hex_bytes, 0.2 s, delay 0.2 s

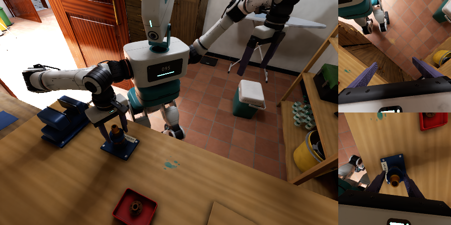R -188 523 363, 0 100 0, -71 0 -70, 66. L 368 340 589, 0 100 0, 88 0 47, 128. Base. Camera 606, 3 73 68, 100 -4 0

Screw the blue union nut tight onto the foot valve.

8017FA7FD7FC8052E87CB800800800800800800000800800800
